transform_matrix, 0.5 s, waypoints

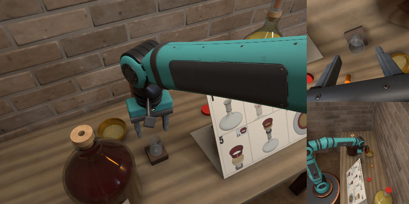R 568 123 142, 0 0 -100, 29 96 0, 66. Camera 236 294 619, 63 -34 -70, -54 -84 -7
matrix: -0.957 0.289 -0.002 0.568 0.289 0.957 0.002 0.123 0.003 0.001 -1.000 0.142; gripper: 0.066

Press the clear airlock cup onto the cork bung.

matrix: -0.957 0.288 0.001 0.568 0.288 0.957 0.000 0.120 -0.001 0.000 -1.000 0.121
